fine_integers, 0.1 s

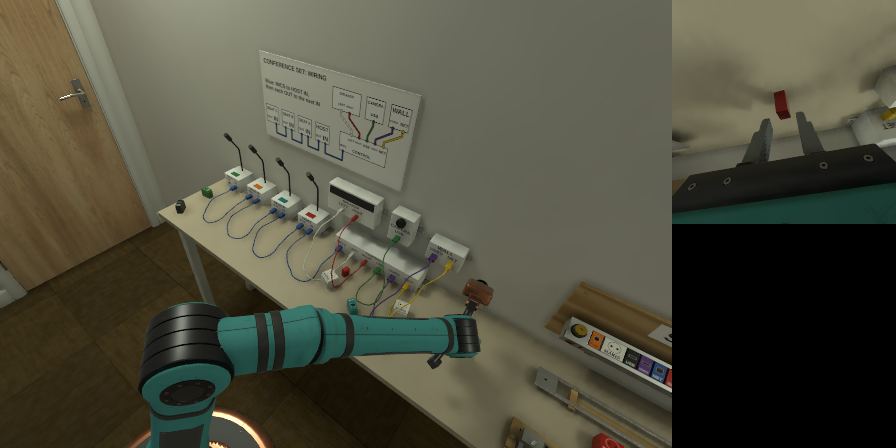R 787 -261 51, 56 12 -82, -22 98 0, 34. Base. Camera 180 -367 880, 53 54 -65, 74 -67 5
78733,-26083,5110,-2763,25193,826,3394,0,0,0

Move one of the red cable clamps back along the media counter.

78998,-26021,3147,-2649,25213,806,3394,-7,0,3
